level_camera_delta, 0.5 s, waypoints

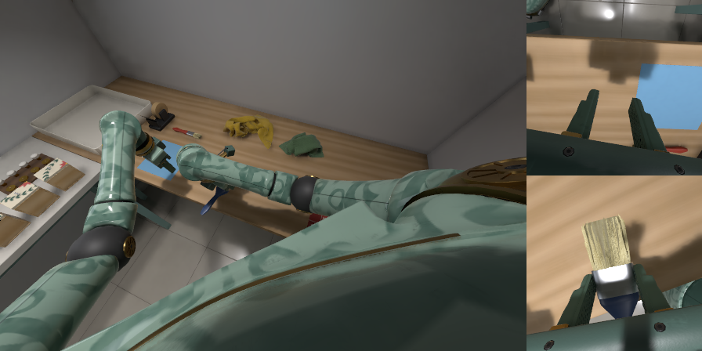R -133 543 309, 16 95 27, 85 1 -53, 47. L -344 515 360, 6 99 13, -85 -2 53, 38. Base. Head -25 58. Camera 644, 0 85 53, 100 0 0

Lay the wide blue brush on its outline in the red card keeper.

R500500500500500500490 L500500500 B501504473
